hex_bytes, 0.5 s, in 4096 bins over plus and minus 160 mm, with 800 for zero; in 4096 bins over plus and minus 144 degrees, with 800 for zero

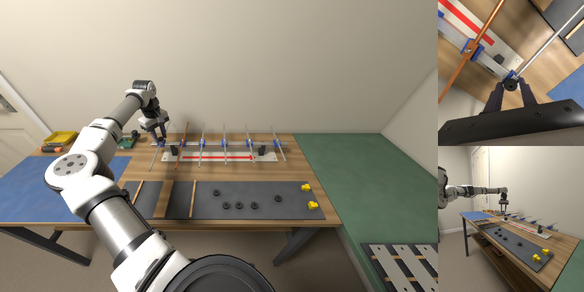R -268 456 565, 1 100 0, -59 1 -80, 33. Base. Head 0 42. Camera 1368, 0 67 74, 100 0 0

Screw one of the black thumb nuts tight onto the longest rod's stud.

7FD80180880080247EB29800800800800800
